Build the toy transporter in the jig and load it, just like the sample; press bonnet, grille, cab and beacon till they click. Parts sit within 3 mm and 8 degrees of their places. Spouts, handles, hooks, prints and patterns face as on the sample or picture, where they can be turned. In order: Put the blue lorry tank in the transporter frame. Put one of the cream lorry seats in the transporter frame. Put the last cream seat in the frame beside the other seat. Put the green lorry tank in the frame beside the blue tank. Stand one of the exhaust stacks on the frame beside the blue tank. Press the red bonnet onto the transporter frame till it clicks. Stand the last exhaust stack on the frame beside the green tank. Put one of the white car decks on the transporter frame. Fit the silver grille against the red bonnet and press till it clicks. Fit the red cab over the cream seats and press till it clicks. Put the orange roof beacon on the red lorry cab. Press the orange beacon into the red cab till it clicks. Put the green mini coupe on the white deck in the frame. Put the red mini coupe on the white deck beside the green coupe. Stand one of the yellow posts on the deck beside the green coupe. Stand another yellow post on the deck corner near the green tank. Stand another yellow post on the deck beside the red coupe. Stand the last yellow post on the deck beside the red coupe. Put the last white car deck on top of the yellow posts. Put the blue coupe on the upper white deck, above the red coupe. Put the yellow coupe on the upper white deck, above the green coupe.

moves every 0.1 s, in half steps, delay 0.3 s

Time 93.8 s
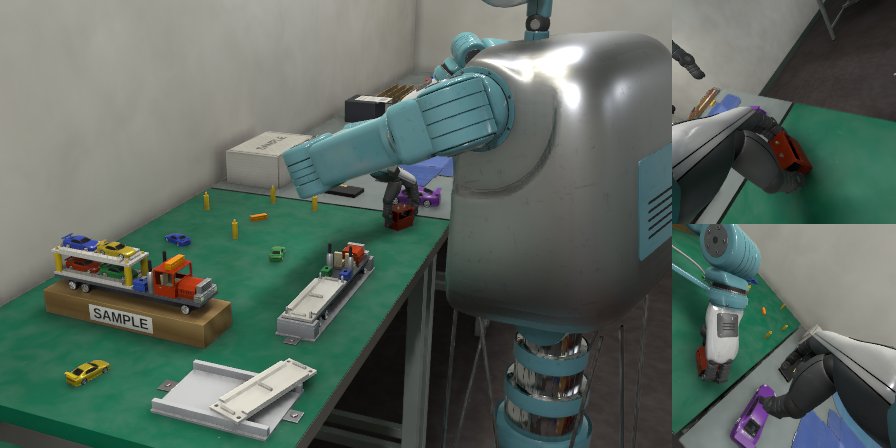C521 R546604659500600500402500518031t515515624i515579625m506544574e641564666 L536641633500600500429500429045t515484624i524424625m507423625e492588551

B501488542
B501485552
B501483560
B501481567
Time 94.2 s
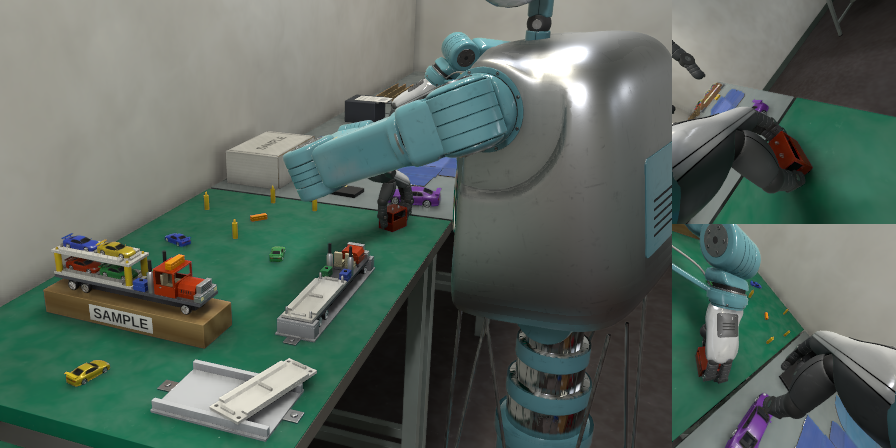C521 R538604657500600500400500510031t515515624i515579625m506544574e632564672 L530641630500600500435500424044t515483624i524424625m506424625e494588545

B501480572
B501479575
B502479576
B502479575
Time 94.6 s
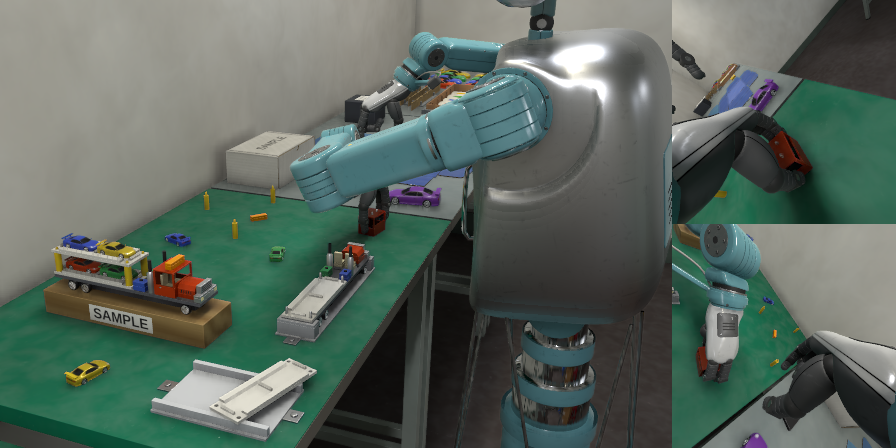C521 R522604651500600500400500493031t515515624i515579625m506544574e616564681 L519641623500600500449500414044t515483624i524424625m506424625e497588535

B501480571
B501482566
B501484558
B501487549
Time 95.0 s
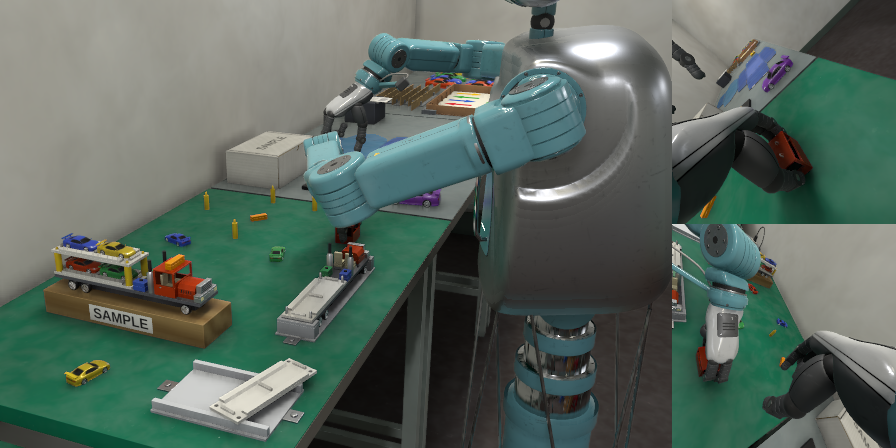C521 R503604639500600500405500470031t515515624i515579625m506544574e587564690 L506641611500600500470500404044t515483624i524424625m506424625e505588520

B501489539
B500492527
B500496515
hold
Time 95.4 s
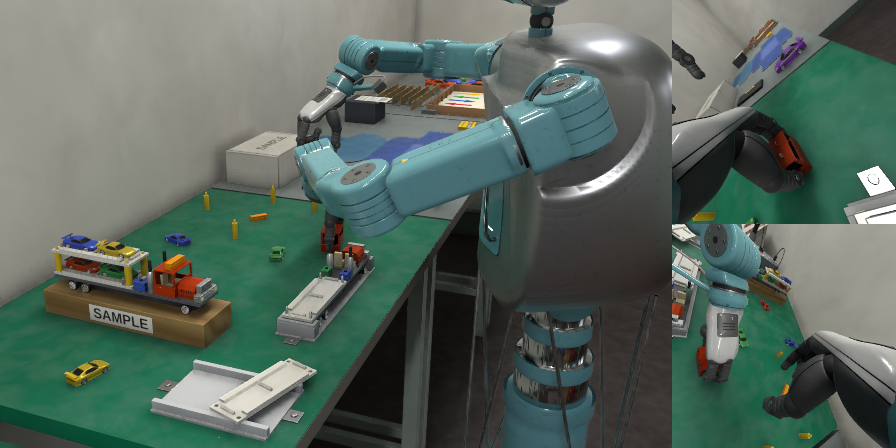C521 R490604626500600500412500453031t515515624i515579625m506544574e560564691 L498641599500600500488500401044t515483624i524424625m506424625e515588508

hold
hold
hold
hold
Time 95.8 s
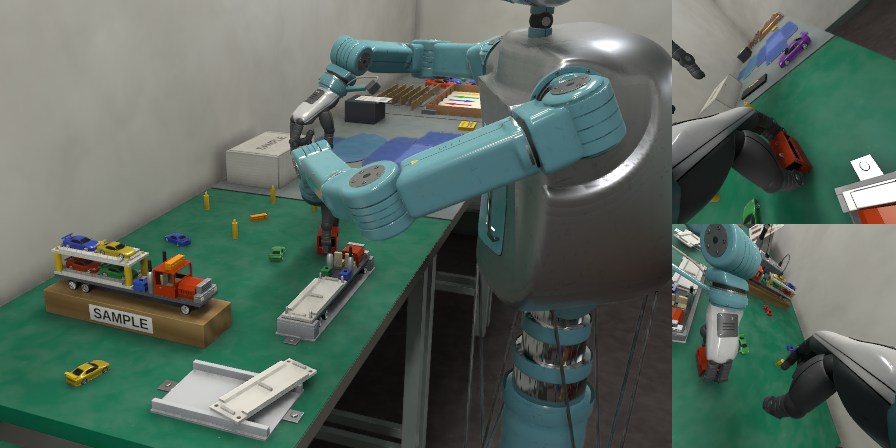C521 R488604624500600500413500451031t515515624i515579625m506544574e556564691 L497641597500600500491500400044t515483624i524424625m506424625e516588507

hold
L500488500
L501470497500496500500
L503444486500484500500
L507426474500472500500
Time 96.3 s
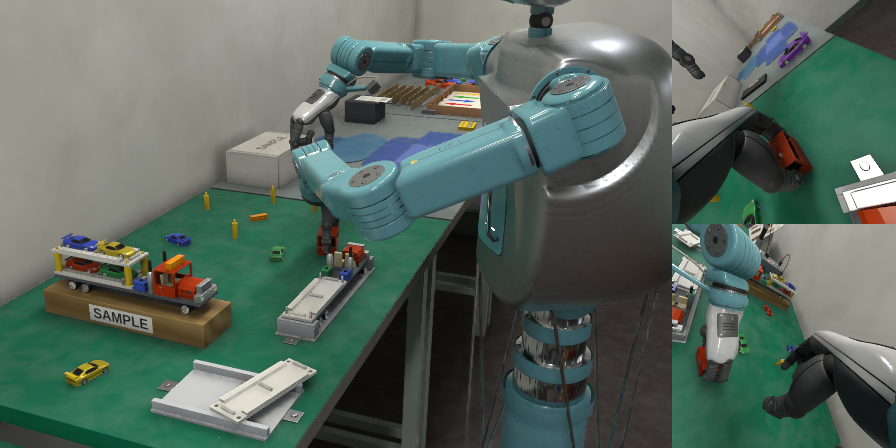C521 R488604624500600500413500451031t515515624i515579625m506544574e556564691 L497641598500600500491500400044t515483624i524424625m506424625e516588507

L508420458500454500500
L512428446500440500500
L515450437500432500500
L518474433499428498500
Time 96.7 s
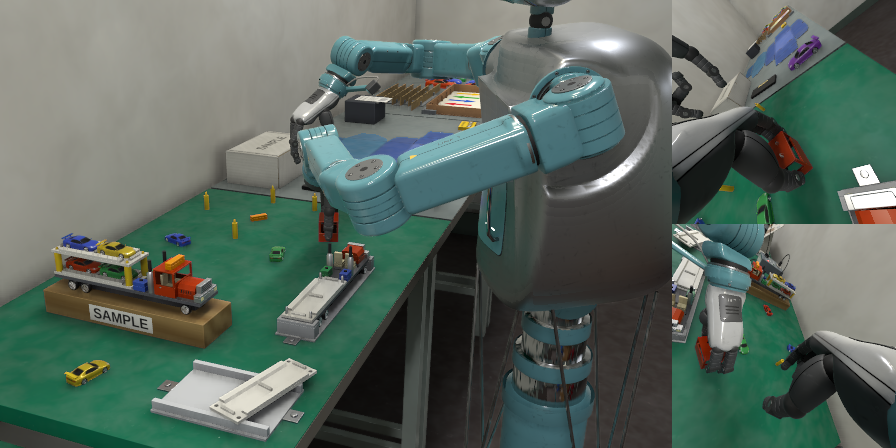C521 R488604624500600500413500451031t515515624i515579625m506544574e556564691 L498630595500600500501500400044t515483624i524424625m506424625e514583502

L516492431501428497500
L516498431502428499500
L518500433500428500500
L515502437499430498500e509514489
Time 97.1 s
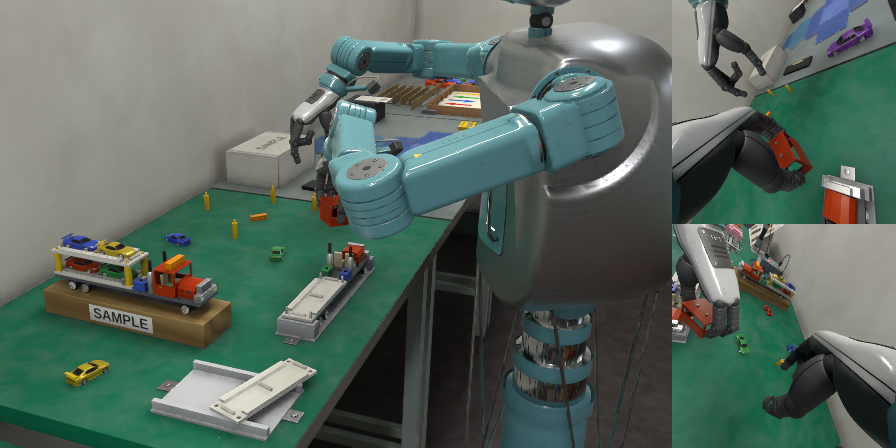C521 R488604624500600500413500451031t515515624i515579625m506544574e556564691 L501619580499600500552500414044t515483624i524424625m506424625e515581486

L512506449499442498500
L509510460499454498500
L506518477499472498500
L503522491497486499500
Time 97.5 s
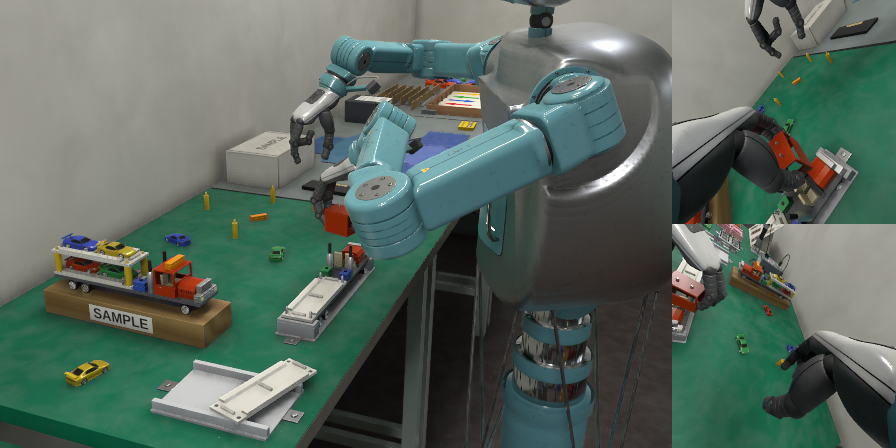C521 R488604624500600500413500451031t515515624i515579625m506544574e556564691 L504619568499600501584501445044t515483624i524424625m506424625e518584482

hold
L502506499
hold
hold
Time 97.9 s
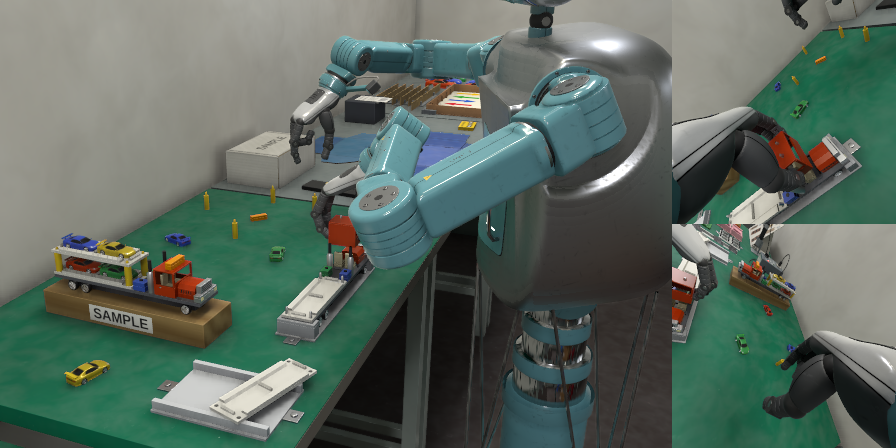C521 R488604624500600500413500451031t515515624i515579625m506544574e556564691 L505622562500600500594500466044t515483624i524424625m506424625e519588482

hold
L500500500502502499500
L501502497501504497500
L501506497
L499508498500502500500
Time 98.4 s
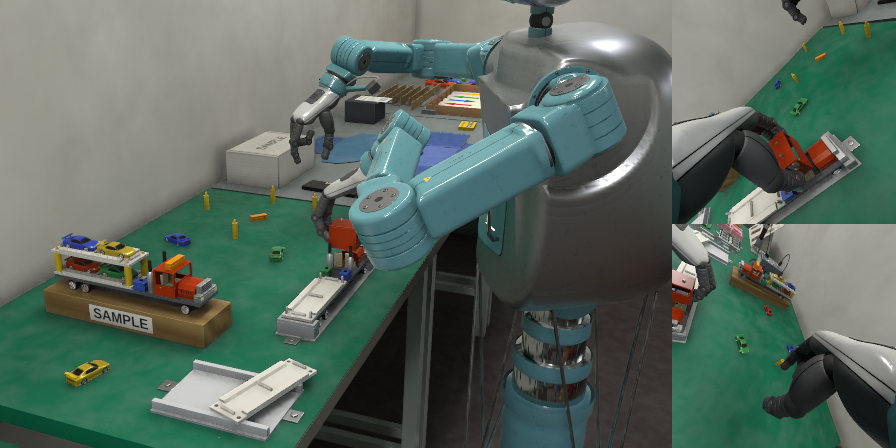C521 R488604624500600500413500451031t515515624i515579625m506544574e556564691 L505623562500600499594500466044t515483624i524424625m506424625e519588482

L500510500
L500510500
L500510500
L500512500
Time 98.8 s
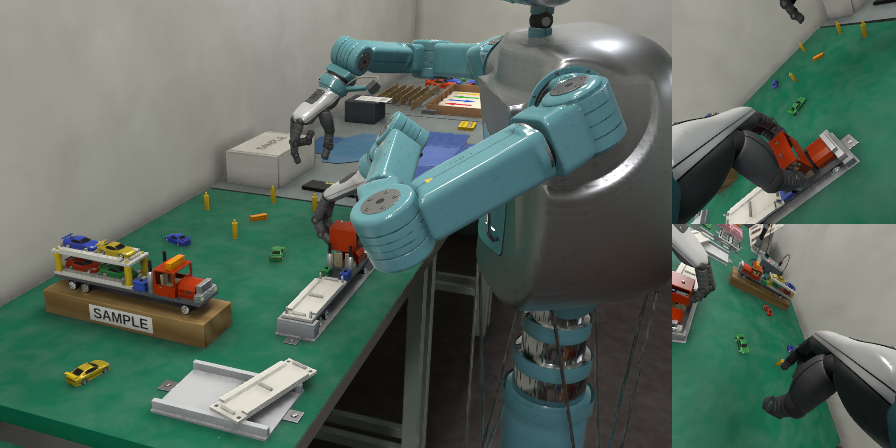C521 R488604624500600500413500451031t515515624i515579625m506544574e556564691 L506624562501600500593499465044t515483624i524424625m506424625e520588481

L500512500
L500510500
L500510500
L500510500
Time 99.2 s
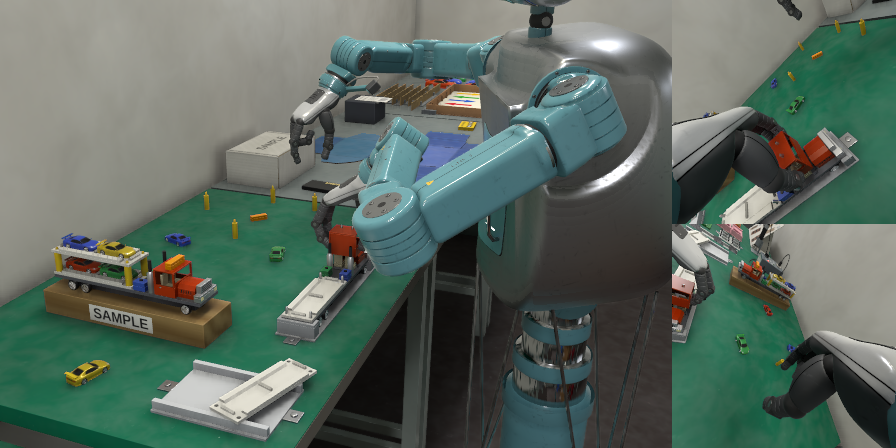C521 R488604624500600500413500451031t515515624i515579625m506544574e556564691 L506627562501600500593499464044t515483624i524424625m506424625e521590480

L500510500
L500510500
L500510500
L502512499
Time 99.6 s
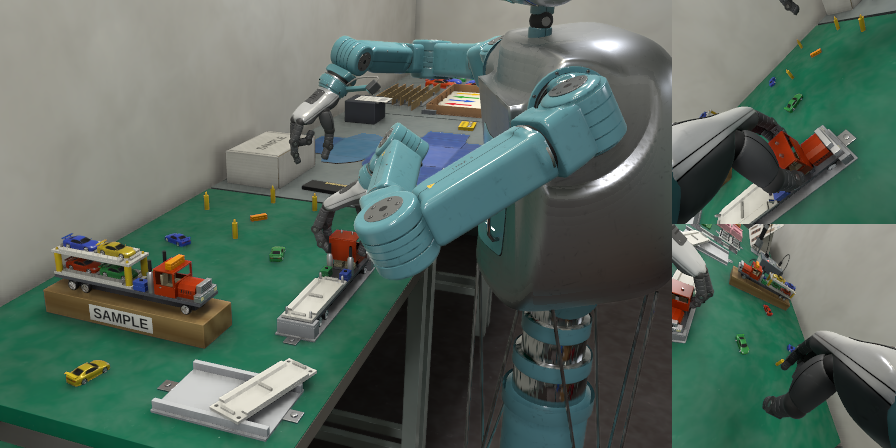C521 R488604624500600500413500451031t515515624i515579625m506544574e556564691 L506629562501600500593499464044t515483624i524424625m506424625e521591480

L502514499
L503516501
L500510500
L500510500e499498498
